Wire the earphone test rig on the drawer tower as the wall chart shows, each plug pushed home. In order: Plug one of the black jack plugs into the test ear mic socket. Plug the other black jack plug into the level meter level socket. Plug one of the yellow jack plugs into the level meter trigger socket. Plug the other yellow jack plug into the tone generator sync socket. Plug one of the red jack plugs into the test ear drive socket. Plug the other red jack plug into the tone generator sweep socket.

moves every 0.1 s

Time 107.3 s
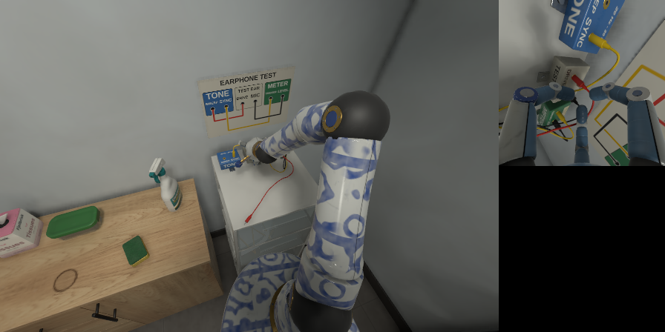C548 R501648415483564575489423563025t500480633i518510632m482510633e539547322 E491548

hold
hold
hold
hold
R500498494497501501500
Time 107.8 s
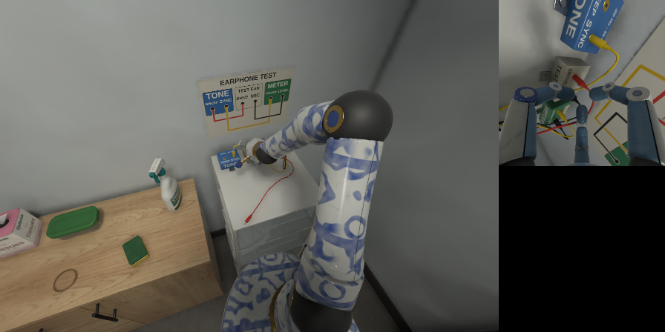C548 R501648414483564575489423563025t500480633i518510632m482510633e539546321 E491548

R500496488493502503500
R500494478489504506500
R500494470485505507500
R500495465483505507500
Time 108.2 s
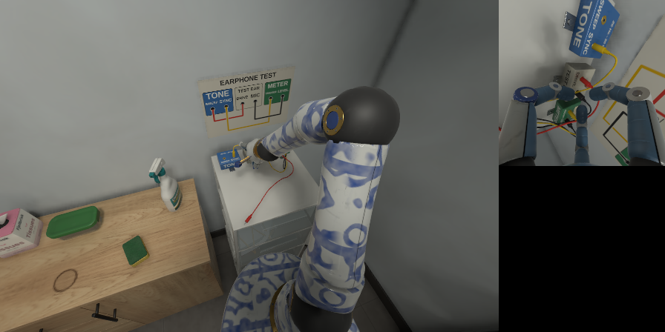C548 R501646405482573566497433574025t500480633i518510632m482510633e535541313 E491548

R499496464483506507500
R499498463483507507500
R500500462482507506500
R501502461482507505500
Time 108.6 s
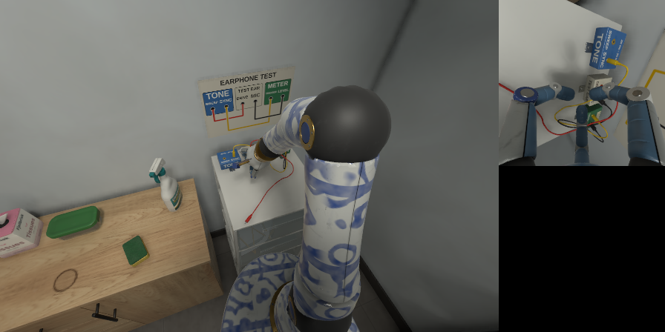C548 R501645390479585548510453587025t500480633i518510632m482510633e524535302 E491548

R501504461482507504500
R501505462482508504500
R501506463481508503500
R500508464481508503500
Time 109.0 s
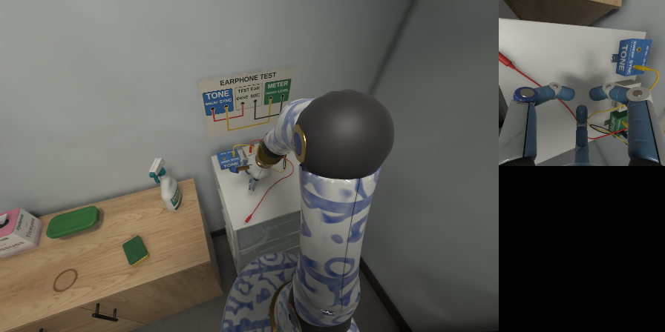C548 R501647373477593529523477595025t500480633i518510632m482510633e521533296 E491548

R500509466482508502500
R500509468482508501500
R499509469482508501500
R499511472482509500500
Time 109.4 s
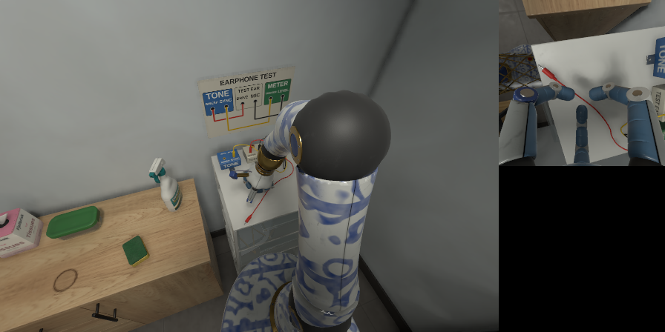C548 R501651359477597507534501594025t500480633i518510632m482510633e520533296 E491548

R499512475482509500500
R498512479482508499500
R498512482482508498500
R498511487484507498500e486512520
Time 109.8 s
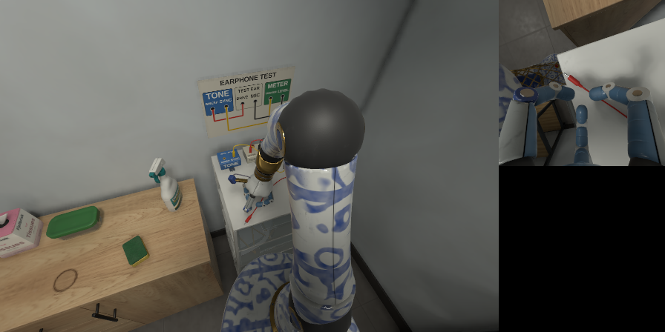C548 R500656349478596485546524586025t500480633i518510632m482510633e517536302 E491548

R498510491486506498500
R498507495489505498500
R499504498492504499500
R500502499
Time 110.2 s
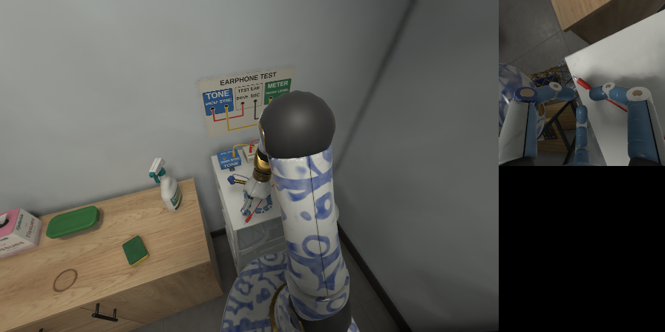C548 R499659346478593471553536577025t500480633i518510632m482510633e513540309 E491548

R500501500
hold
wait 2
R499500500
hold
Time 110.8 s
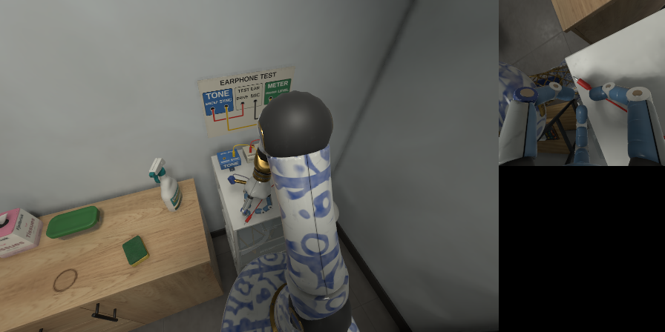C548 R499659346478593470553537576025t500480633i518510632m482510633e512541310 E491548

R500500500
hold
hold
R500504501
R499509501500499500500
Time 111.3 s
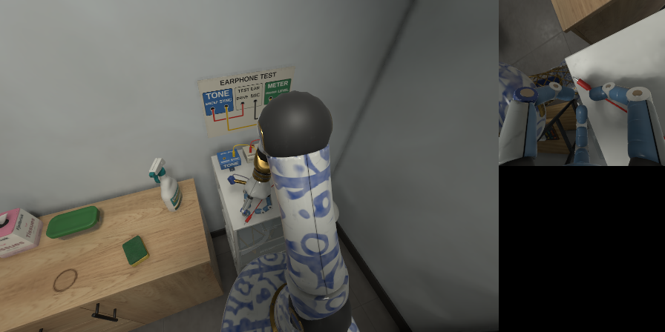C548 R499659346478593471553537576025t500480633i518510632m482510633e512541310 E491548

R499514501
R500516500500499499500
R500516500
R500515500
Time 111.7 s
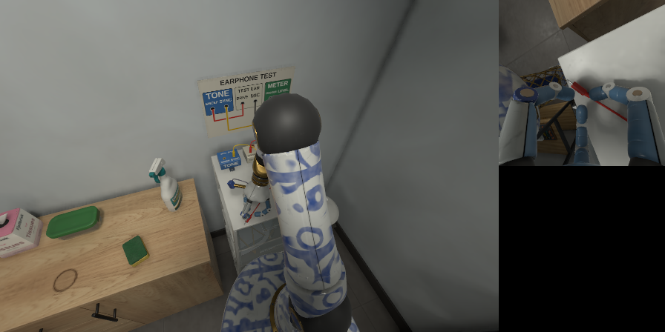C548 R499666346479593470552536577025t500480633i518510632m482510633e510544314 E491548

R500511500
R500508500
R500504500
hold
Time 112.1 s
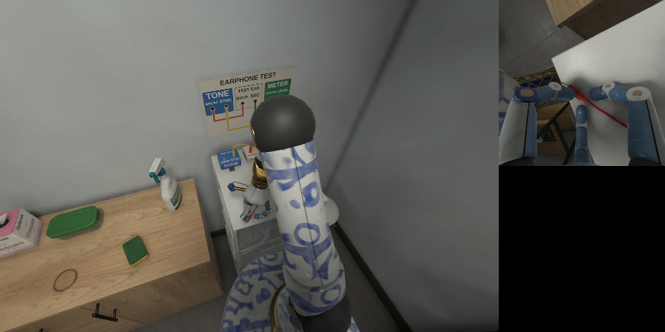C547 R499670346479593470552536577025t500480632i518510632m482510632e510546317 E491548

Rt500503500i498499500m503499500
Rt500505500i496498500m504498500
Rm504498500
Ri496498500m504498500
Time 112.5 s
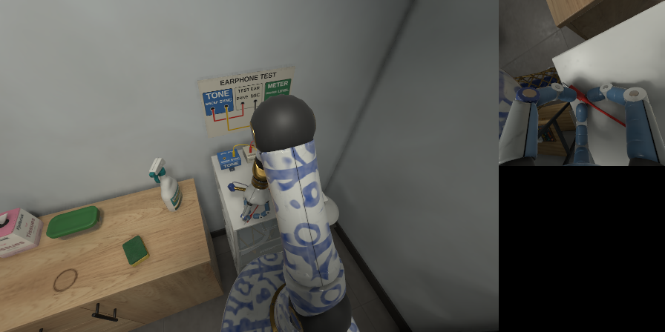C547 R499670346479593470552536577017t500483631i515508632m486508633e510546317 E491548

Rt500503501i496498500m504498500
Ri496498500m504498500
Rt500502502i496498500m504498500
Rt500502502i497498500
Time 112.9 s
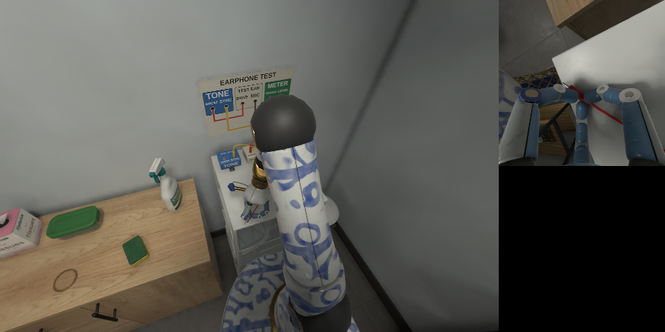C547 R499669346479593470552537577009t500486631i510506633m490506633e510546317 E491548

Rt500502502
Rt500502502i500499500
Rt500502502
Rt500502502
Rt500498502i498499499m502499499
Rt500499501i495498497m504497497
Ri494497496m505497496
Rt500500501
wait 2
R500500499
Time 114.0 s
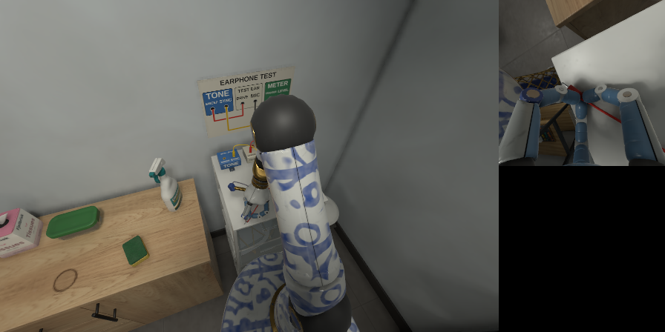C548 R499670346479593470552536577006t500488629i510504633m491505633e510546317 E491548

R500498499t500502500i492497494m508496494
R500495500t500504499i489495492m511494492
R500492500t500504498m511494491
R500489500i489495492
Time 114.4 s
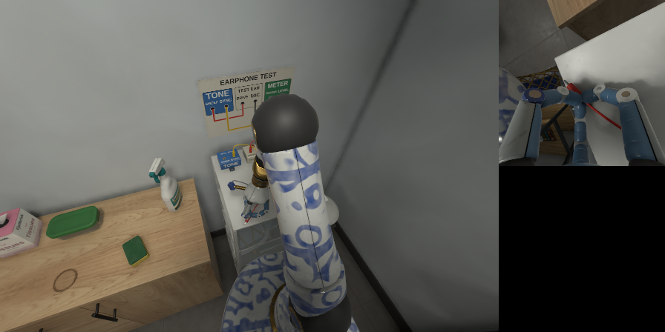C548 R499667346479593470552536577002t500491628i509502632m491502632e510545315 E491548

R500488500t500503499i489496492m512496492
R500487500
R500487500
R500492500t500503499i488496492
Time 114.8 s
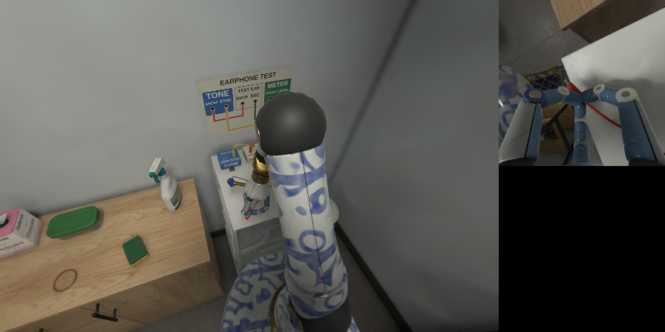C548 R499662346479593470553536577002t500491629i509502632m491502632e511542312 E491548

R500497500500499500500
hold
Rt500504499m513496491
R500499500
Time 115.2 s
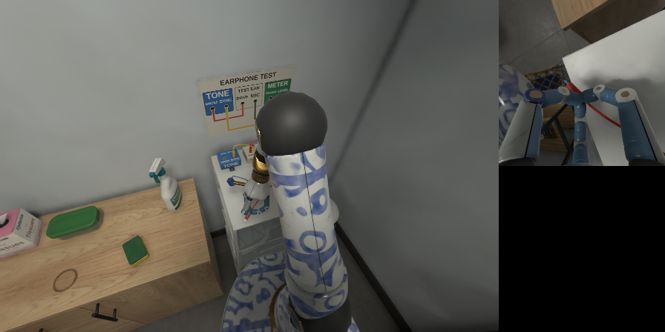C548 R499662346480593470552536578001t500492629i509502633m491502633e512542311 E491548

R499495501
R498488504502499501500i487495491m513495491
R496481508509496502500
R495476511515494503500t500504498
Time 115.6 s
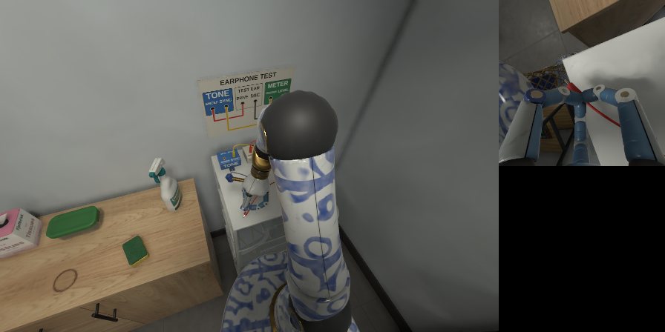C548 R498656349479595477548531582001t500492630i509502633m491502633e513539307 E491548

R493475514517492503500
R491477518517492502500m514495490
R489481521518492501500
R488483523518491500500
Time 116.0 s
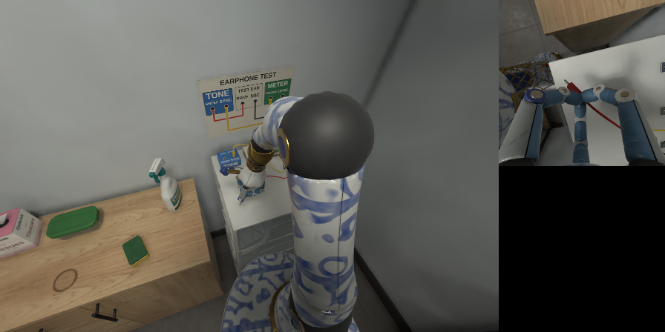C548 R494648356478597496539512591001t500492630i509502633m492502633e517534297 E491548

R488485525518491500500
R487488527518492500500
R486491528518492499500
R486492529518492498500
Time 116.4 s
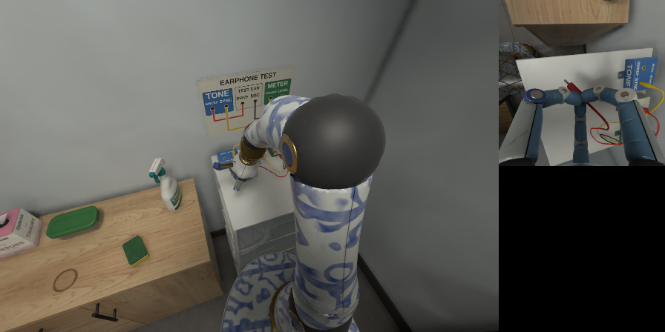C547 R488642369478595521525485596001t500492630i509502633m492502633e518533293 E491548

R485494531518492497500
R485496531518492497500
R485498532518492496500
R485500532518493496500
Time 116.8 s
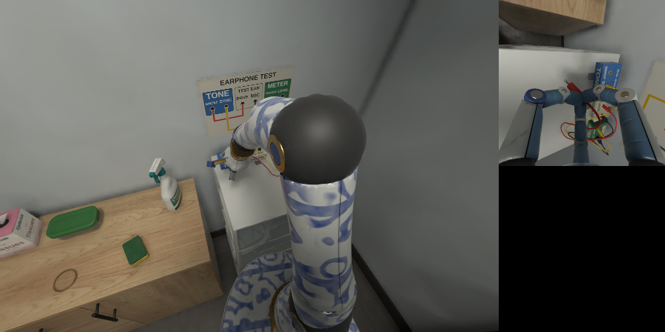C548 R482640383479588542513460591001t500492630i509502633m492502633e515534296 E491548

R484502532519493495500
R485503531519494495500
R486504531518494494500
R487506530518494493500
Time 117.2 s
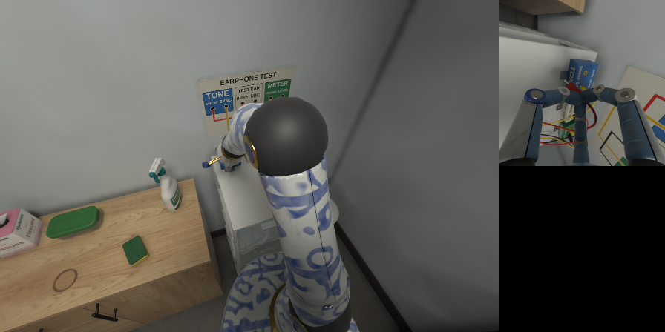C548 R476641397481577561501438578001t500492630i509502633m492502633e508538301 E491548

R487508529518494492500
R488508527517495493500
R490508523512497495500
R493507520507499497500
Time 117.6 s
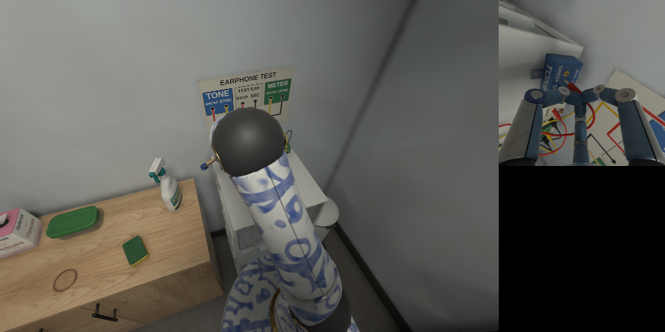C548 R471644407483566573491425565001t500492630i509502633m492502633e497544306 E491548

R495505514503500498500
R497504509
R499502504501500500500
hold
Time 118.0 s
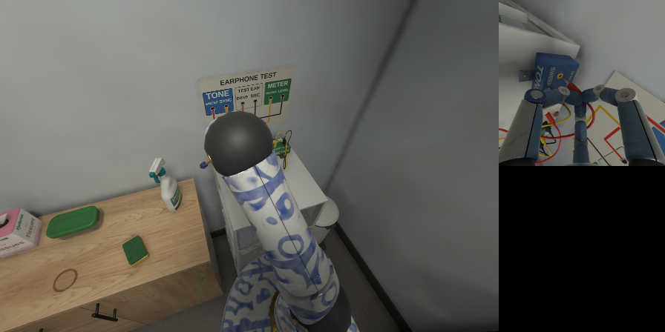C548 R470645411484564575489423563001t500492630i509502633m492502633e494547308 E491548

hold
hold
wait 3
R501505501495501501500
R501509502492502502500
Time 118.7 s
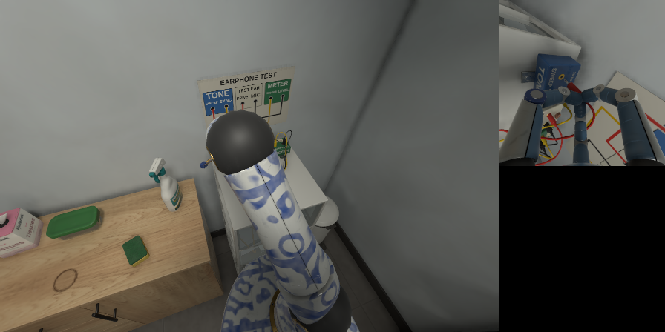C547 R470647412484567573491425566001t500492630i509502633m492502633e494548309 E491548

R502510504494501501500
R502507504
R502505504499500500500
R502504504
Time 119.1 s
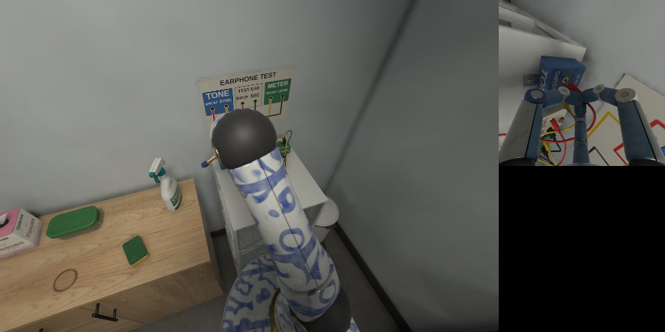C548 R470650413484569570491428569001t500492630i509502633m492502633e496549313 E491548

R501503503
R501503501
R500504499
Rt500504498
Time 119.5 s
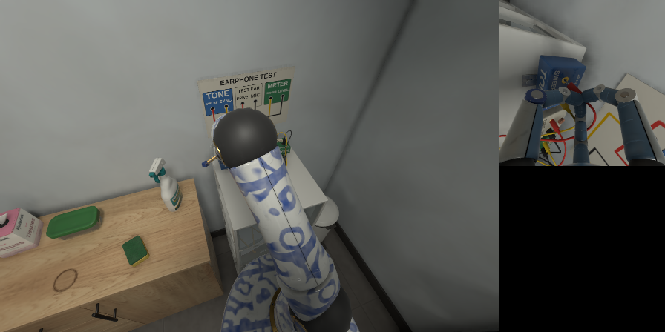C547 R471650414484569571492428569001t500493630i509503633m491503634e496550314 E491548

R500505499
Ri486494490
hold
hold
R500501499
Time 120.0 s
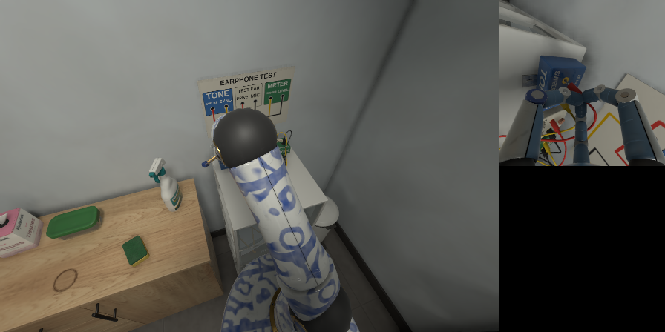C547 R471650414483569571492428569001t500493630i509504633m491503634e496550314 E491548

R500497499
R500493499t500504498
R499490499
R498490496
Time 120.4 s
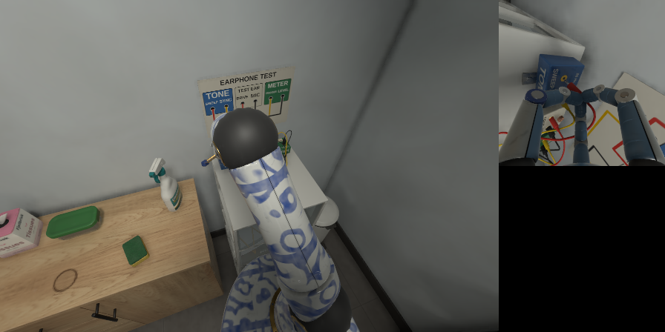C548 R471648413484569570492428569001t500493630i508503634m492503634e496548312 E491548

R497491494m514494489
hold
hold
R500499500
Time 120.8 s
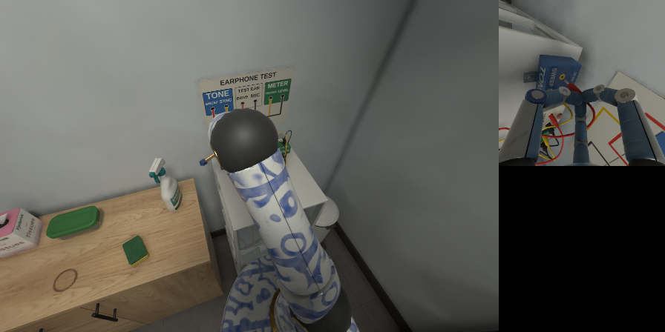C548 R470646412484569570492428569001t500493630i508503634m492503634e496547310 E491548

hold
hold
R500500500
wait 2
R500505500504500500500
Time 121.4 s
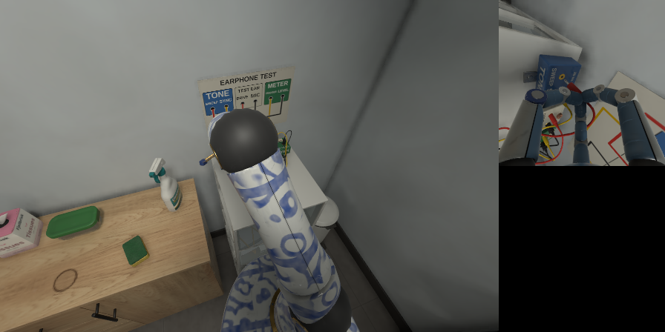C548 R470646411484569570492428569001t500493630i508503634m492503634e496547309 E491548

R501509500507499499500
R501509502
R502506504
R503505504
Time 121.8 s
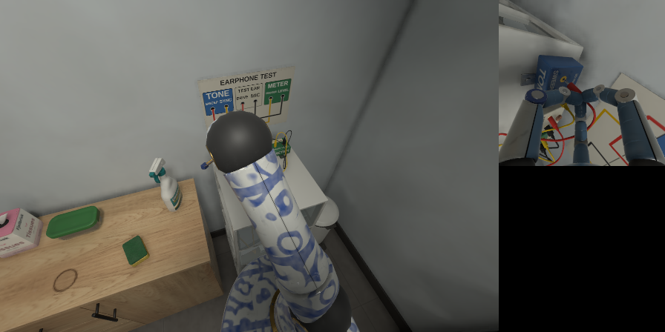C548 R470648412484565574490424564001t500493630i508503634m492503634e494549311 E491548

R502505503
R501504503
R501503502
R500502499
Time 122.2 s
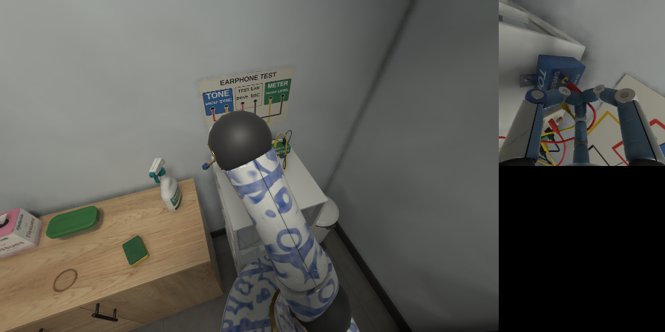C548 R471650414484565574490424564001t500493630i508503634m491503634e494550313 E491548

R499502498
R499502498
hold
hold
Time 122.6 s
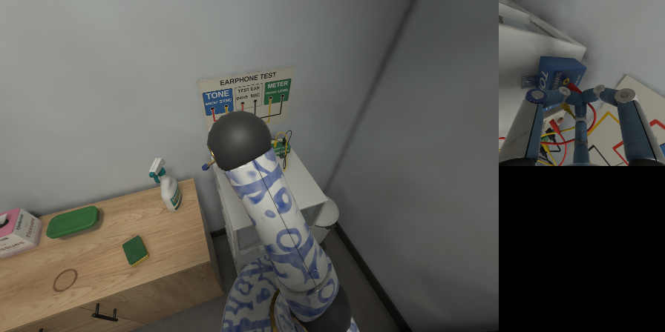C548 R470651413484565574490424564001t500493630i508503634m492503634e494550313 E491548

hold
R500503499
R499505498t500506496i484492487m517492487
R499508498500500500500t500507495i483492486m517492486
R499509499m518492486
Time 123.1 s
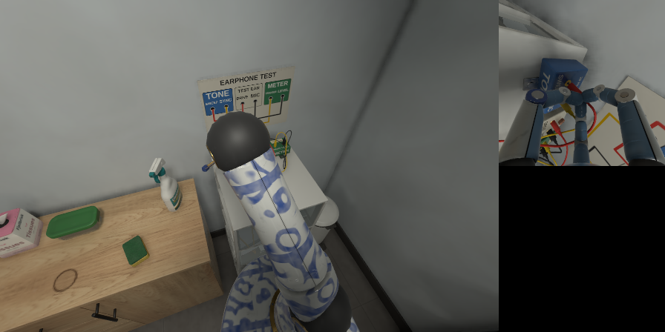C547 R470652413484564575490424564001t500493630i508503634m492503634e493551313 E491548

R500510499
R500511500
R499512500
R499512500
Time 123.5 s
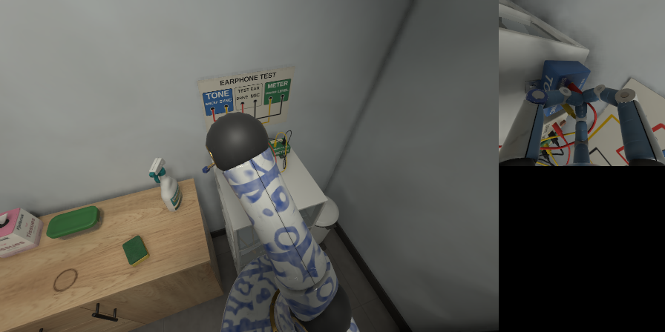C547 R470654413484564575491423563001t500494630i509504634m492504634e493552315 E491548

R499513500
R499512500
R499508501
R500504501t500505496
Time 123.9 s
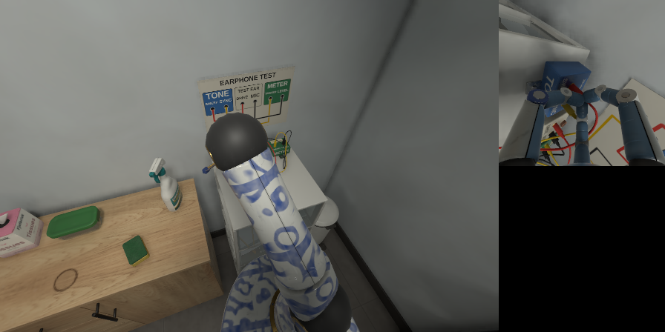C547 R470654413483564575491423563001t500495629i509505634m492505633e492552315 E491548

R500500501
R500497501
R499497501
hold
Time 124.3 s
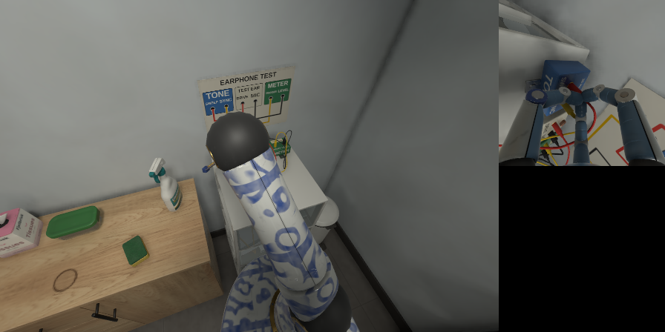C548 R470653412484565574490424564000t500493630i509503634m492503634e493551314 E491548

Ri482492485
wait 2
Rt500503497i488496489m512496489
Rt500494500i500503495m500502495
Rt500488502i508507498m492507498
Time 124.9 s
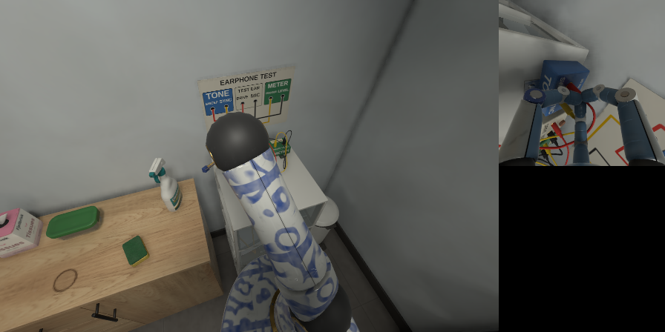C548 R470653413484565575490424564003t500490630i509503632m491503632e493551314 E491548

R501499499i509509499m490508499
Rt500492502i509507501m491507501
Rt500497501i504503501m496503501
hold
R500500499
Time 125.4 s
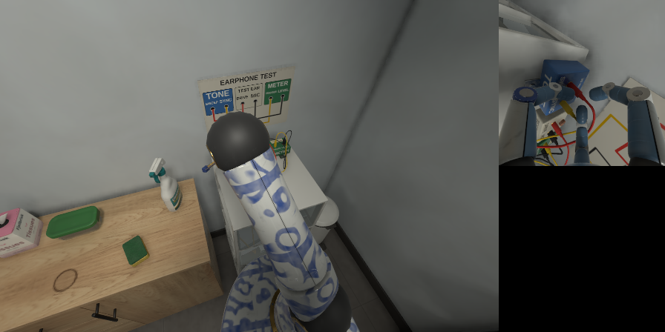C548 R470653412484565574490424564025t500480633i518510632m482510632e493551314 E491548

R501497495
R502494490
R503491486
R504490485
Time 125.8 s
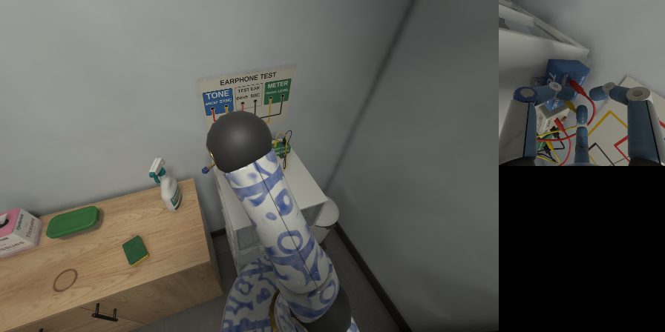C548 R471651410483565574490424564025t500480633i518510632m482510632e494548311 E491548

R503491486
R503493488
R502495493
hold
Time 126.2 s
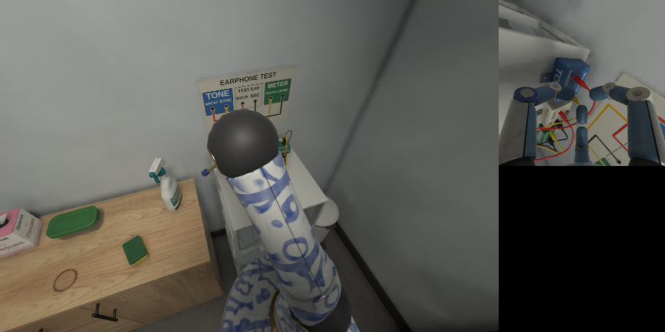C547 R472648404483565575490424564025t500480633i518510632m482510632e496545306 E491548

hold
hold
R501496495
R503490489499500500500t500497500i502501500m498501500
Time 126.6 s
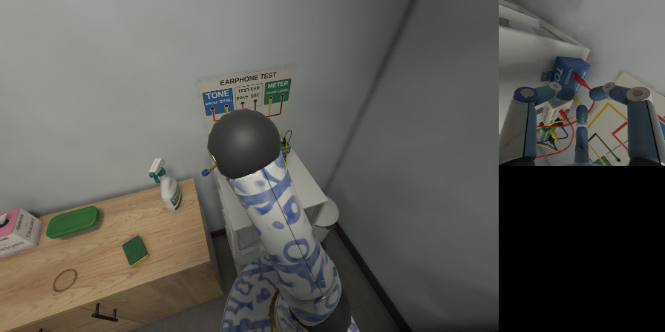C548 R473647403484565574490424564025t500480633i518510632m482510632e496545305 E491548

R505483481495499500500t500492500i507504500m493504500
R507479476489498499500t500488502i512507503m488507503
R508477473486497499500t500487506i515508509m485509509
R509477472486497499500t500485512i514508512m486508512
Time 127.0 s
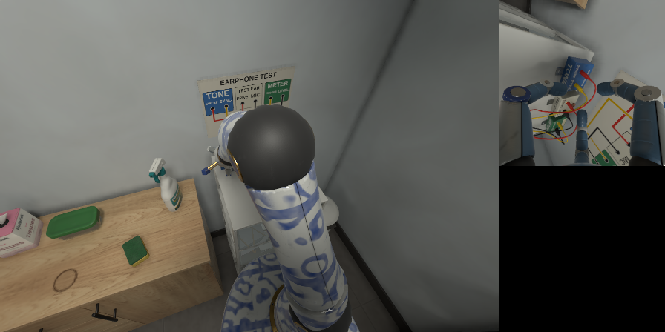C548 R475638392482575564488434574055t500466637i531518639m469518639e504537296 E491548

R510478472485498499500
R511479472485498498500m496502505
R511481474486498498500
R511484476488498499500
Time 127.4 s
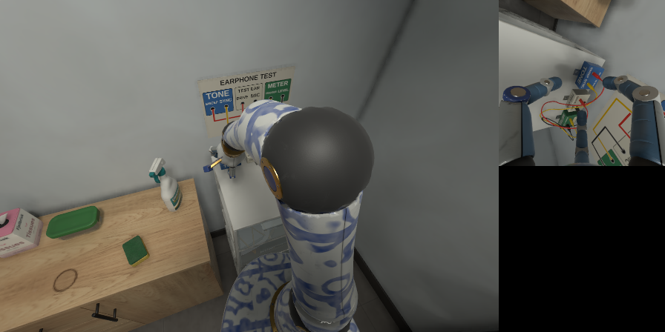C548 R480630381482586548484450585070t500457646i538522645m462522646e513532287 E491548

R509488482491499499500
R507492487493499499500
R503496494
R501499498
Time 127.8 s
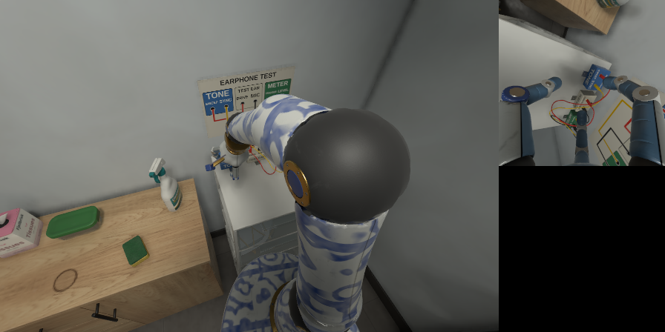C548 R482628376482590541483456588070t500457645i538522645m463521646e517531284 E491548

hold
hold
hold
hold
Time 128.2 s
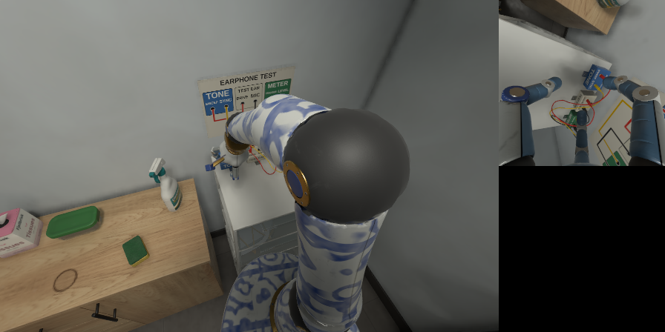C548 R482628376482590540483457588070t500457645i538522645m463521646e517531284 E491548

hold
hold
hold
hold
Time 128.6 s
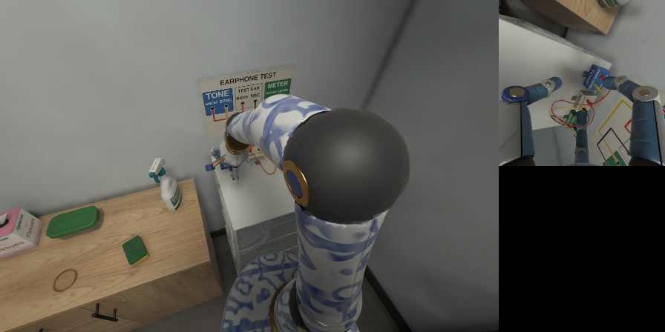C548 R482628376482590540483457588070t500457645i538522645m463521646e517531284 E491548

done
